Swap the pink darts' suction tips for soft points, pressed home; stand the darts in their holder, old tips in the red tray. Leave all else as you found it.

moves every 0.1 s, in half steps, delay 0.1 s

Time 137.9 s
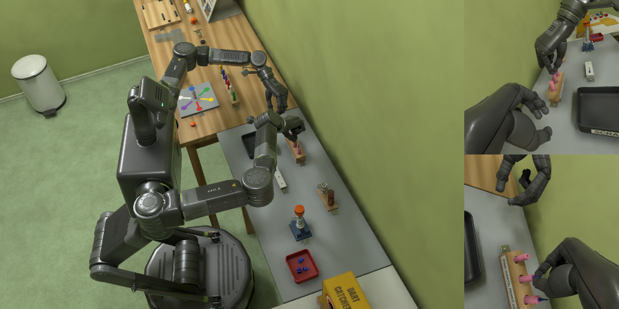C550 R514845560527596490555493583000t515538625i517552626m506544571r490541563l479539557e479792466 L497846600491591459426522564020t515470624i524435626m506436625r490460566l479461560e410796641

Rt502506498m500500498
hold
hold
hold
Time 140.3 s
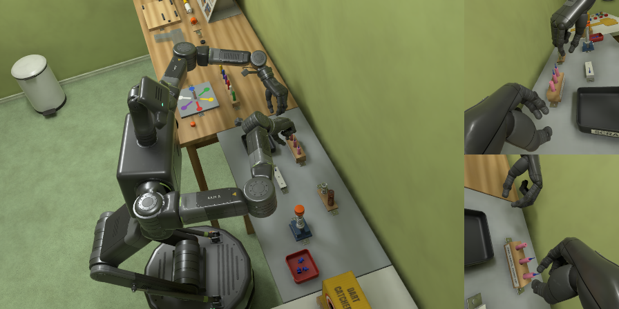C550 R502834547528596491555492583005t515532624i516561626m507543574r490541566l478539560e481787451 L497846600491591459426522564020t515470624i524435626m506436625r490460566l479461560e410796641

R455568448
R472578467
R483570481500500502500
R492554492
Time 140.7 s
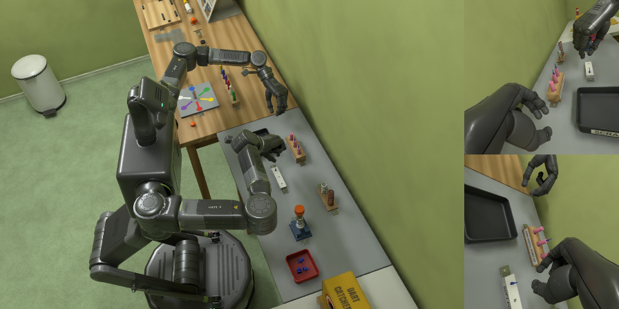C550 R493845536527596491555493583005t515532624i516561626m507543574r490541566l478539560e480794442 L497846600491591459426522564020t515470624i524435626m506436625r490460566l479461560e410796641

R494544496
R496526498
hold
hold
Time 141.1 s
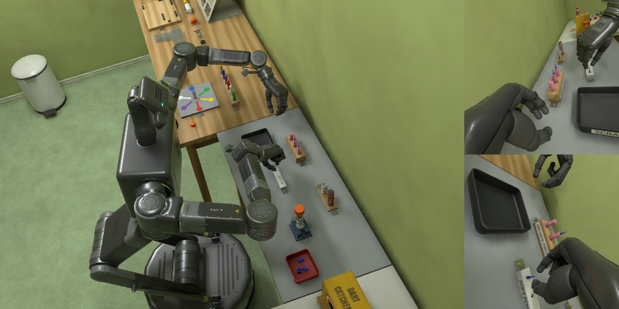C550 R492854535527596491555493583005t515532624i516561626m507543574r490541566l478539560e480800441 L497846600491591459426522564020t515470624i524435626m506436625r490460566l479461560e410796641

hold
R500506498
R500514498
R498520498
R498518498
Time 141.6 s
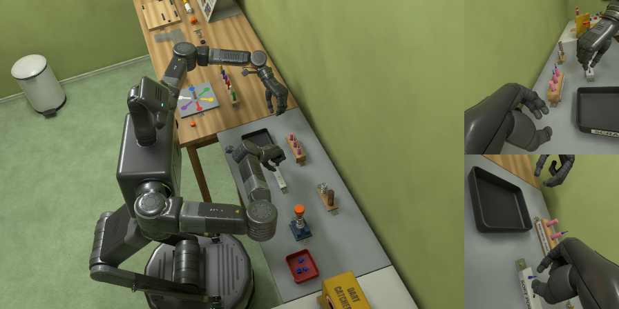C550 R492855535527596491555493583005t515532624i516561626m507543574r490541566l478539560e480801441 L497846600491591459426522564020t515470624i524435626m506436625r490460566l479461560e410796641

R498510498
hold
hold
Rt500502501i500496500
Rt500504500i500494500
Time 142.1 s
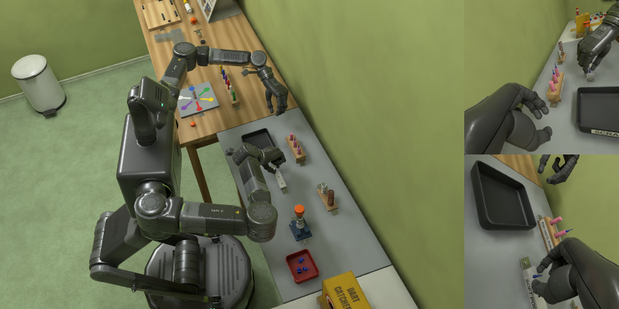C550 R492858535527596491555493583005t515532624i516561626m507543574r490541566l478539560e479802441 L497846600491591459426522564020t515470624i524435626m506436625r490460566l479461560e410796641

Rt500505500
Rt501506500i501494500
Rt501506500i501494500
Rt501507499
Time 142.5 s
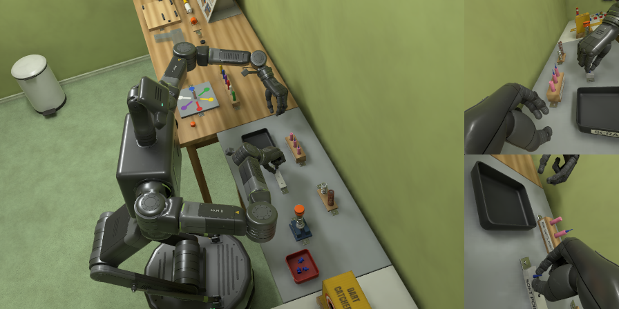C550 R492858535526596491555493583000t515534625i516555626m507543574r490541566l478539560e479802441 L497846600491591459426522564020t515470624i524435626m506436625r490460566l479461560e410796641

R500500500t500507499
Rt500505498i500497499r500500499l501500499
Rm500500499l501500498
Rt501503499m500500498r500500498
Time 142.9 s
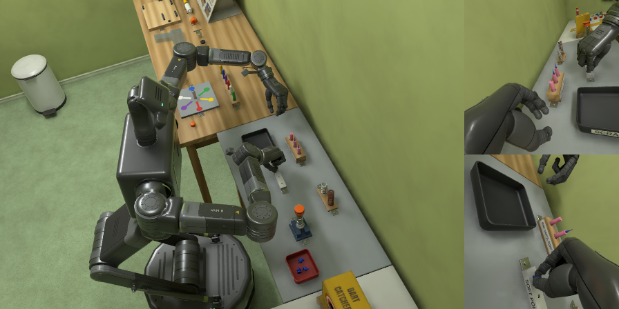C550 R492858535527596491555493583000t514538625i517552626m507543574r490541566l479539560e479802441 L497846600491591459426522564020t515470624i524435626m506436625r490460566l479461560e410796641

hold
hold
R498486498
R498472498
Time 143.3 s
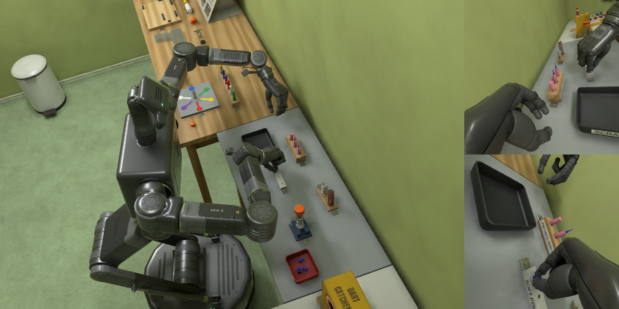C550 R492858535527596491555493583000t514537625i517551626m507543572r490541564l479539558e479802441 L497846600491591459426522564020t515470624i524435626m506436625r490460566l479461560e410796641

R502448502
R505434510
R520440539
R535456568
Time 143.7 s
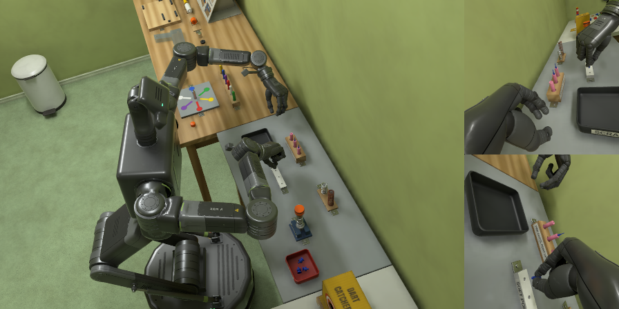C550 R493850536527596491555493583000t514537625i517551625m507543572r490541564l479539558e480797442 L497846600491591459426522564020t515470624i524435626m506436625r490460566l479461560e410796641

R546468588
R549472595
R549474595
R547476592500498498500
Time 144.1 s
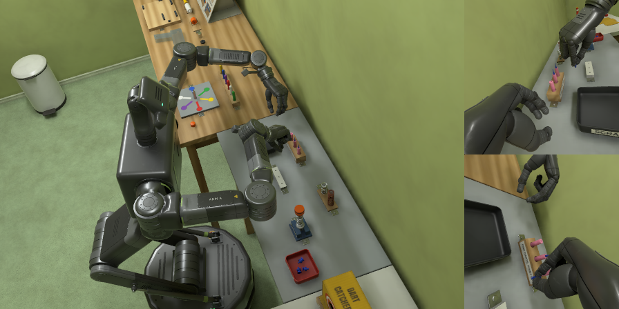C550 R501843551526596490555494583000t514537625i517551625m507543572r490541564l479539558e480793456 L497846600491591459426522564020t515470624i524435626m506436625r490460566l479461560e410796641

R540480580e482500587
R533488564t502505499m500500499l500500499
R520506537
R509520516
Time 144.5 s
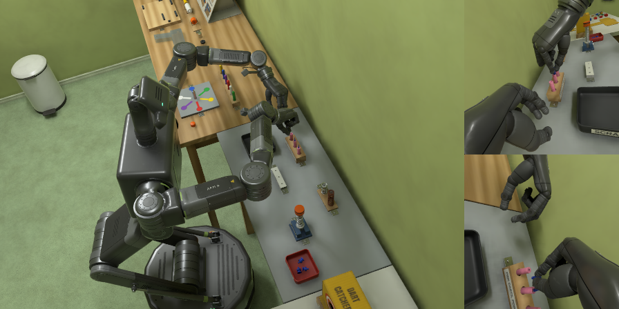C550 R509840568526596490554494584000t514537625i517551625m507543572r490541564l479539558e477792472 L497846600491591459426522564020t515470624i524435626m506436625r490460566l479461560e410796641

R502520502
R498508498
hold
hold
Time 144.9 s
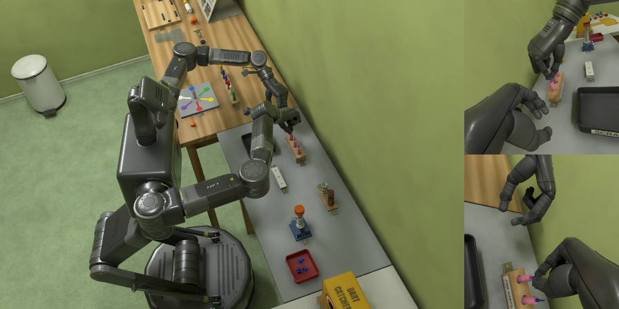C550 R511843570527596490554493584000t515537625i517551625m507543571r490541564l479539557e476794475 L497846600491591459426522564020t515470624i524435626m506436625r490460566l479461560e410796641

hold
R502500498498500506500
R504500500493500512500
R504500502493500516500
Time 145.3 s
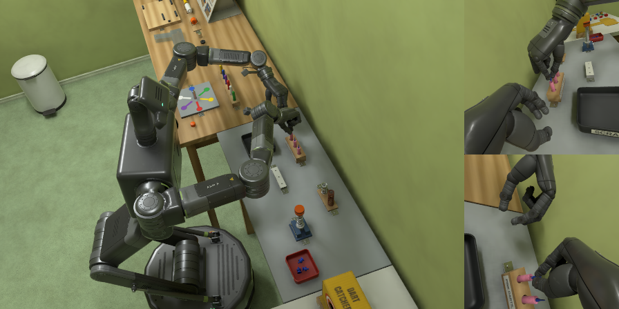C550 R511843570525596489554495584000t515537625i517551625m507543571r490541564l479539557e476794475 L497846600491591459426522564020t515470624i524435626m506436625r490460566l479461560e410796641

R502500502493500514500
hold
hold
R498498498
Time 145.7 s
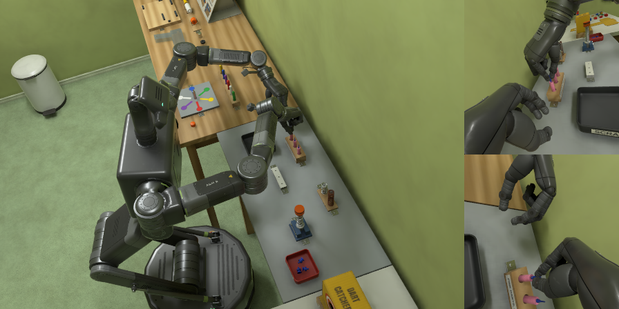C550 R511844570517597485554503584000t515537625i517551625m507543571r490541564l479539557e475793479 L497846600491591459426522564020t515470624i524435626m506436625r490460566l479461560e410796641

hold
hold
hold
hold
R498500498
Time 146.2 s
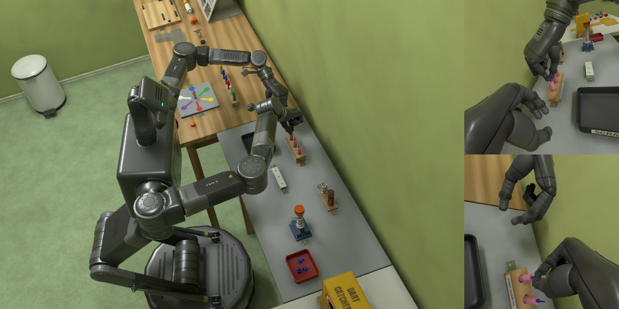C550 R511844571518597486554503584000t515537625i517551625m507543571r490541564l479539557e475794479 L497846600491591459426522564020t515470624i524435626m506436625r490460566l479461560e410796641

hold
hold
hold
hold
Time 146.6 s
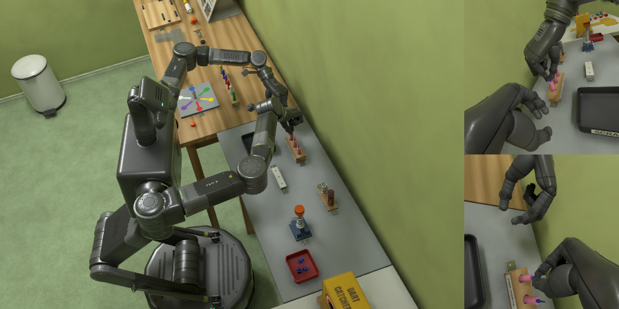C550 R511844571518597486554503584000t515537625i517551625m507543571r490541564l479539557e475794479 L497846600491591459426522564020t515470624i524435626m506436625r490460566l479461560e410796641

R498500498
hold
hold
R498496498
R498492498
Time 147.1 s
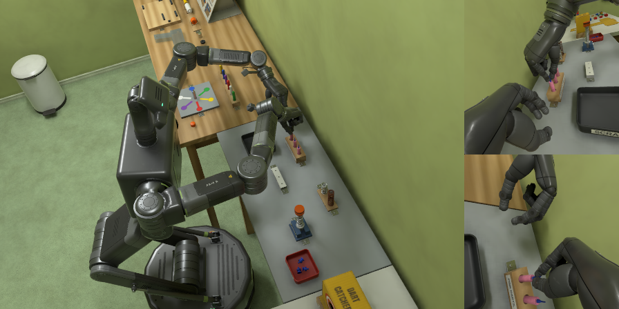C550 R511844571518597486554503584000t515537625i517551625m507543571r490541564l479539557e475794479 L497846600491591459426522564020t515470624i524435626m506436625r490460566l479461560e410796641

R498492498
hold
hold
hold
hold
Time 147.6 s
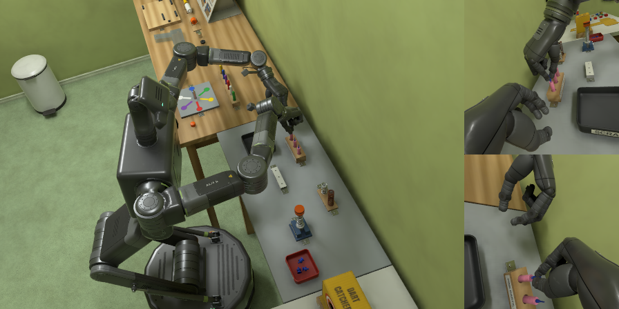C550 R511844571518597486554503584000t515537625i517551625m507543571r490541564l479539557e475793479 L497846600491591459426522564020t515470624i524435626m506436625r490460566l479461560e410796641

hold
R496496496
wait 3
R500498498
R500500498
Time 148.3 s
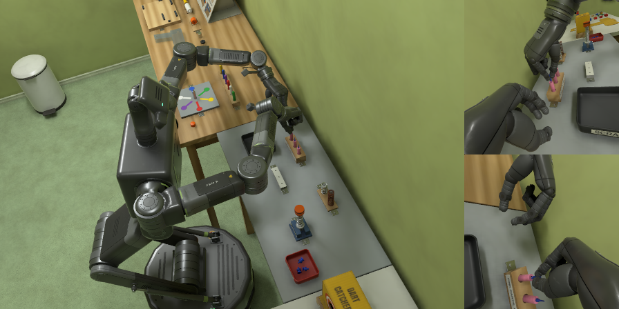C550 R511843570518597486554503584000t515537625i517551625m507543571r490541564l479539557e475793479 L497846600491591459426522564020t515470624i524435626m506436625r490460566l479461560e410796641

hold
R496500500
hold
hold
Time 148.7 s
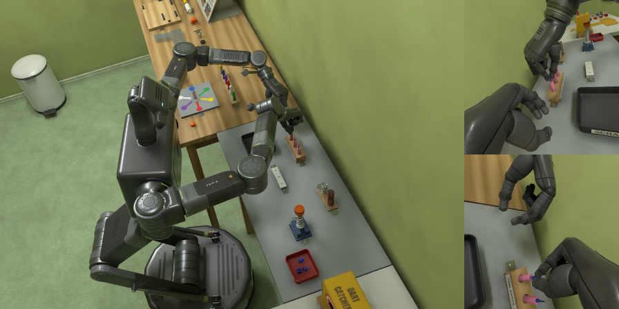C550 R511844571518597486554503584000t515537625i517551625m507543571r490541564l479539557e475793479 L497846600491591459426522564020t515470624i524435626m506436625r490460566l479461560e410796641

R498498496
hold
R498500498
hold
hold
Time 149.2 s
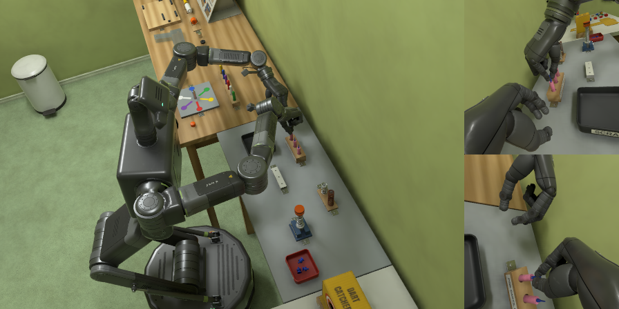C550 R511844570518597486554503584000t515537625i517551625m507543571r490541564l479539557e475793479 L497846600491591459426522564020t515470624i524435626m506436625r490460566l479461560e410796641

R498498498
hold
hold
hold
R498496498
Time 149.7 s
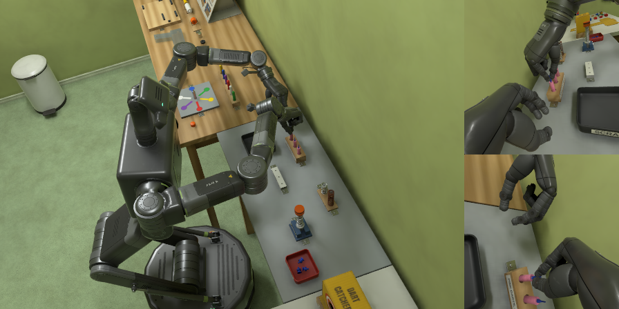C550 R511844571518597486554503584000t515537625i517551625m507543571r490541564l479539557e475793479 L497846600491591459426522564020t515470624i524435626m506436625r490460566l479461560e410796641

R498492498
hold
hold
hold
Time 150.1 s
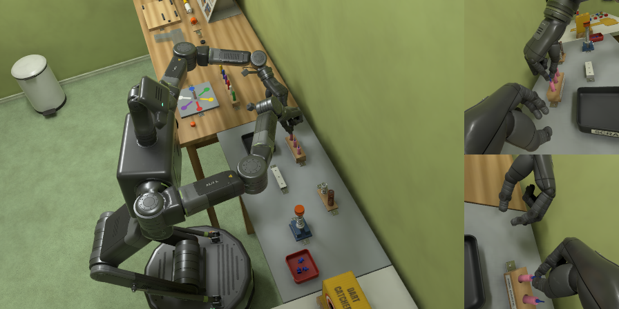C550 R511843571518597486554503584000t515537625i517551625m507543571r490541564l479539557e475793479 L497846600491591459426522564020t515470624i524435626m506436625r490460566l479461560e410796641

hold
R498500498
hold
hold
R498498498
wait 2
R498498498
hold
R498500498
hold
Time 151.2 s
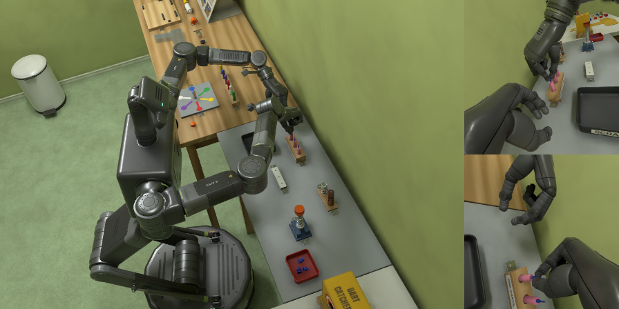C550 R511844571518597486554503584000t515537625i517551625m507543571r490541564l479539557e475793479 L497846600491591459426522564020t515470624i524435626m506436625r490460566l479461560e410796641

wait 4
R498498498
R498500498
hold
hold
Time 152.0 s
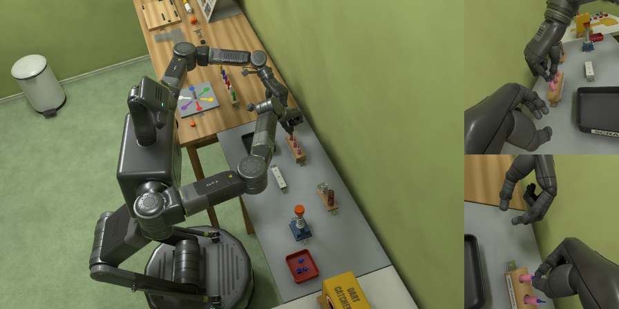C550 R511844571518597486554503584000t515537625i517551625m507543571r490541564l479539557e475794479 L497846600491591459426522564020t515470624i524435626m506436625r490460566l479461560e410796641

hold
R498500498t501506498i501497499r500500499
R498502498t501507498i501496499m500500499
R498504498r500500498l500500499
R496504498m500501498r500501498
